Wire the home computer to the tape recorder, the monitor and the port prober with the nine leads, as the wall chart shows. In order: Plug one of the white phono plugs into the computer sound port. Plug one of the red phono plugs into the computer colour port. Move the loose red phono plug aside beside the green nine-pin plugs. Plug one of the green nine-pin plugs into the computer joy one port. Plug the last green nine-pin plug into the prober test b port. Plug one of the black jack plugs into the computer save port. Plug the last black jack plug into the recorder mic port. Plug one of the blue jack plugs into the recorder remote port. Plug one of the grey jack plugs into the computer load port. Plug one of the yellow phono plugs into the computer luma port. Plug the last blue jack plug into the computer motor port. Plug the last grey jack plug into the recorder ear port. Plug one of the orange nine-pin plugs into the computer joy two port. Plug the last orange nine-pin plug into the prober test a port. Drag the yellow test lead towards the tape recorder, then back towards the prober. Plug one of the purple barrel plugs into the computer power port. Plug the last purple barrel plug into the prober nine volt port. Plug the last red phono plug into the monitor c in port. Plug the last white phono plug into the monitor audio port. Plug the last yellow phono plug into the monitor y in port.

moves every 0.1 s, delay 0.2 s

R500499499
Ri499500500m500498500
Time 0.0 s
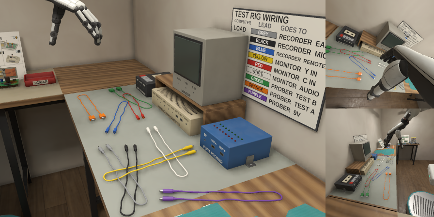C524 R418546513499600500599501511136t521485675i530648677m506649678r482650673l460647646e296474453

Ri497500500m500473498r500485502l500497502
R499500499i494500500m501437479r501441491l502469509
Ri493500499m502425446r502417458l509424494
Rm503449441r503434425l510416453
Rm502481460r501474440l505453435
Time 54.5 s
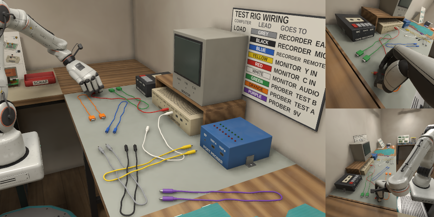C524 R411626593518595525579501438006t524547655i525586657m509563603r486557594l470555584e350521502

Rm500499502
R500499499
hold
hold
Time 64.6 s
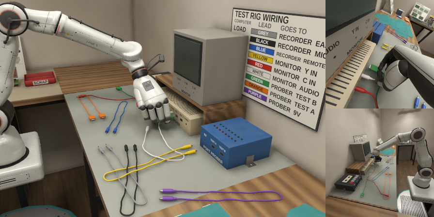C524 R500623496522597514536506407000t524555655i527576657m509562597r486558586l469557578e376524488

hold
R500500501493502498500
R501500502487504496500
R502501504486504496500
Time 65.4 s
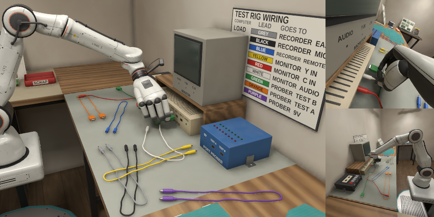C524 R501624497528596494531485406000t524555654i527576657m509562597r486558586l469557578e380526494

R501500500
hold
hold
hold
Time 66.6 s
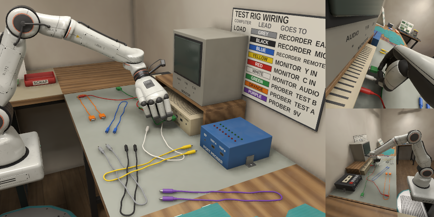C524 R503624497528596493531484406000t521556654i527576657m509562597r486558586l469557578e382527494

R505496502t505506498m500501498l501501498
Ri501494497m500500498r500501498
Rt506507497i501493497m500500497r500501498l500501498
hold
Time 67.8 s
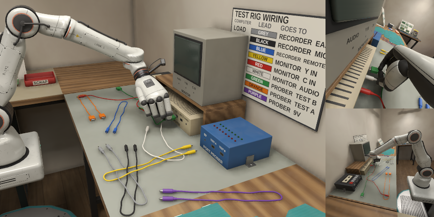C524 R502623497528596493531484406000t520556654i527575656m509564589r486561580l468559573e381527494

R503501504493506492500
R501501504491507490500
R498501501491506490500
R498501500493506491500
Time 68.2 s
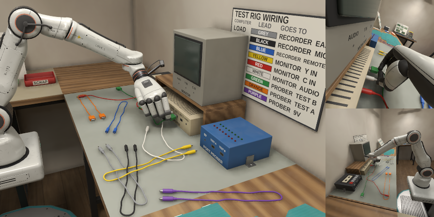C524 R503623497536592483523474406000t520556655i527575656m509564589r486561580l468559573e383528497

R498502500494505493500
R500503500
R502503500498502499500
R502502500
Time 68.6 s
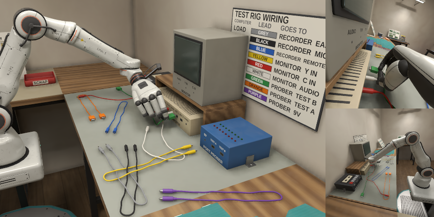C524 R502622496544586474515464408000t520556655i526575656m509564589r486561580l468559573e385530500

R502502500
hold
hold
R497496497
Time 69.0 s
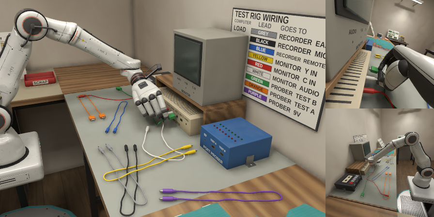C524 R502622496544586474514464408000t520556655i526575656m509564589r486561580l468559573e385530500

R491489496499500500500
R481484504498496501500
R472482517498491503500
R467484528498486504500
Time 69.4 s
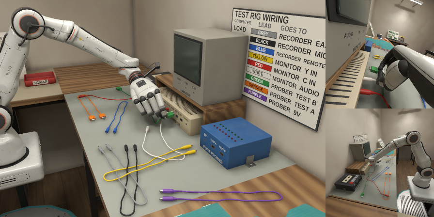C524 R498619497544586474517463409000t521556655i527575656m509564589r486561580l468559573e380527498

R466489534498484505500
R466492538498483505500
R468493539499483505500
R468494540499482506500
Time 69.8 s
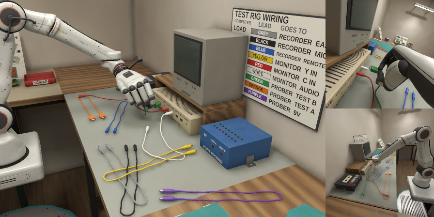C524 R484613511544588481539462416000t521556655i527575656m509564589r486561580l468559573e366522494

R468494540499482506500
R469496540499482505500
R469498540499482505500
R469499540499482506500
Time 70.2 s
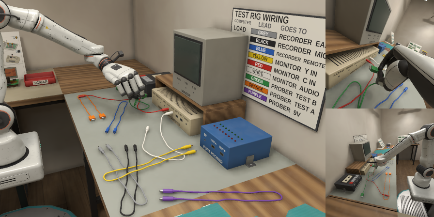C524 R471611529542590490562463431000t521556655i527575656m509564589r486561580l468559573e356519490

R469501539499483506500
R469504540499482506500
R469506541499481506500
R470509540499482506500
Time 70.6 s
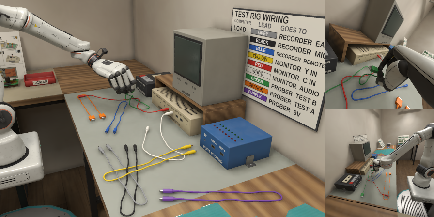C524 R459612545538593496578466448000t521556655i527575656m509564589r486561580l468559573e351518487

R470510540499482506500
R470511540499482506500
R470511540499482506500
R471512539499482506500
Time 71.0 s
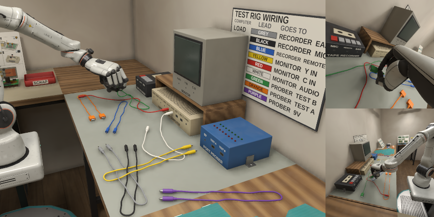C524 R444617565530595503593472475000t521556655i527575656m509564589r486561580l468559573e349518486

R471512538499482506500
R473512536500483506500
R477512533500484505500
R482513527500487504500
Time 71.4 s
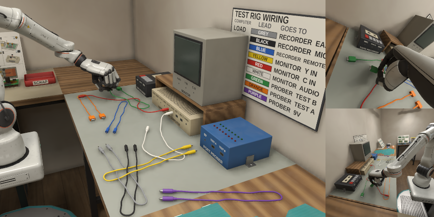C524 R431622582521597506598479500000t521556655i527575656m509564589r486561580l468559573e349518489

R488512519500491503500
R493512513501495502500
R498510507
R500506502
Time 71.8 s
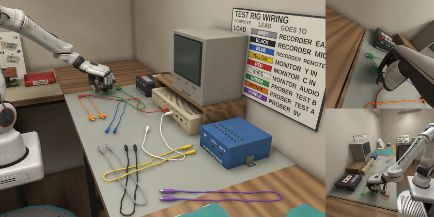C524 R425628591517598508597482514000t521556655i527575656m509564589r486561580l468559573e351519493

R500501500
hold
hold
Ri502492496
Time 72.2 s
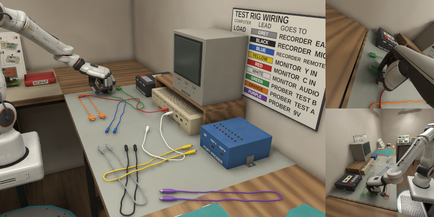C524 R425629592516598508598483514000t521556655i527575656m509564589r486561580l468559573e351519494

Rt504505497i501496498m500500503r500499502l501499502
Rt503498499i499505500m500500506r500499505l502496504
Rt502492500i498510501m500498512r500496510l501497510
Rt501492500i498511501m500499508r500497511
Ri499506500
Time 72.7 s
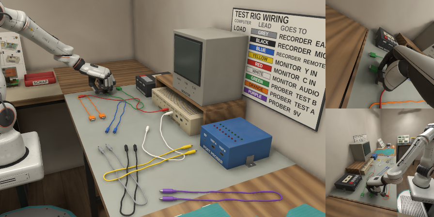C524 R425630592516598509598483514000t524553654i526580656m509562596r486558586l470555578e351519494

Rm500500503l501500503
Rm500500503
Rm500500503r500500501
Rm500500503
